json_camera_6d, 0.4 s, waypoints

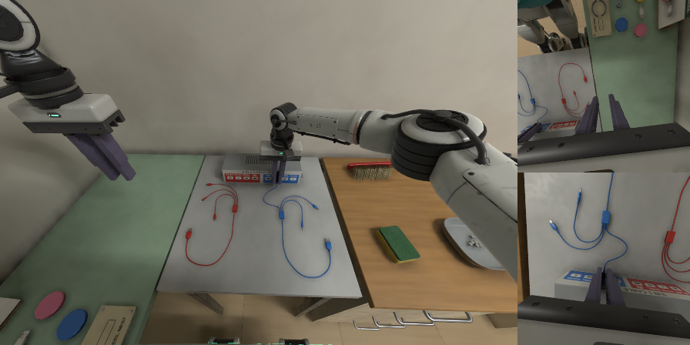R 68 29 650, 0 69 72, -100 -2 2, 10. L -308 2 386, 0 70 72, -100 -1 1, 25. Base. Head 1 46. Camera 527, 0 -70 -72
{"right": {"position": [0.068, 0.029, 0.650], "rotation": [-0.031, 0.719, -0.695, -1.000, -0.022, 0.021], "gripper": 0.010}, "left": {"position": [-0.308, 0.002, 0.386], "rotation": [-0.012, 0.717, -0.697, -1.000, -0.008, 0.009], "gripper": 0.025}, "base": [0.000, 0.000, 0.000], "head": [0.013, 0.799]}

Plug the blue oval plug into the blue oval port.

{"right": {"position": [0.068, 0.028, 0.647], "rotation": [-0.029, 0.716, -0.698, -1.000, -0.021, 0.020], "gripper": 0.025}, "left": {"position": [-0.308, 0.002, 0.385], "rotation": [-0.012, 0.717, -0.697, -1.000, -0.008, 0.008], "gripper": 0.025}, "base": [0.000, 0.000, 0.000], "head": [0.013, 0.799]}
